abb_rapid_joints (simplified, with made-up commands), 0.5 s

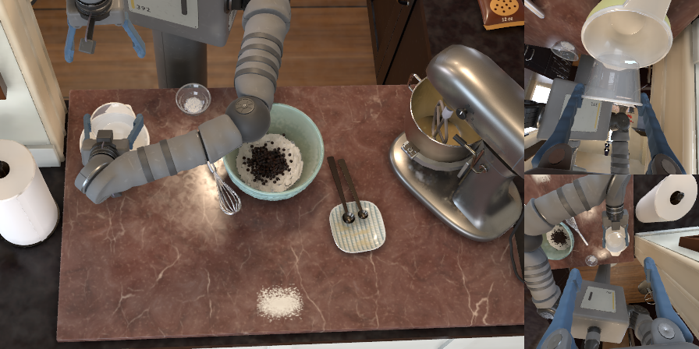R joints 158 1 -125 60 -70 135 155, 416 0 1420, 0 0 -100, 37 -93 0, 124. L joints 99 13 -102 70 -70 127 -149, 412 -22 1101, -80 -22 -55, 28 -96 -2, 105. Camera 1191 450 2782, -41 -6 -91, -26 96 6
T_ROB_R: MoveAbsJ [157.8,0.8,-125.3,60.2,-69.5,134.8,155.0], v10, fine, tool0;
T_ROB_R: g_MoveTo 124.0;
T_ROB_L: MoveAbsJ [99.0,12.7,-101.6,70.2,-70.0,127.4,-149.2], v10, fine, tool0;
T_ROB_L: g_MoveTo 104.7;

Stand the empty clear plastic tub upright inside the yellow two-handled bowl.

T_ROB_L: MoveAbsJ [96.8,12.4,-100.9,70.0,-69.3,124.8,-148.2], v40, fine, tool0;
T_ROB_L: g_MoveTo 99.0;
